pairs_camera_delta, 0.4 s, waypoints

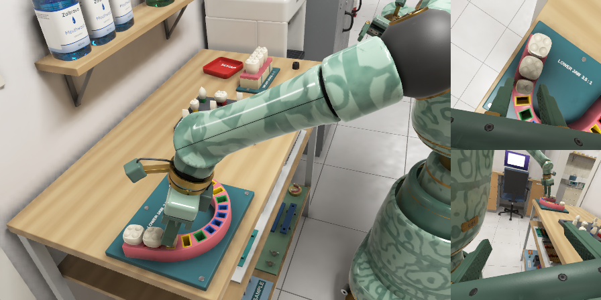R 442 -294 1073, -48 63 -61, -84 -53 11, 110. L -97 138 659, -31 74 59, 4 -61 79, 36. Camera 589, -7 -79 -61

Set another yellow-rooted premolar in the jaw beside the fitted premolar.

R: position x=+0 y=+0 z=+0 rotation rx=+0.0 ry=-0.1 rz=+0.1 | L: position x=+18 y=-69 z=+33 rotation rx=+0.2 ry=+0.2 rz=-0.1
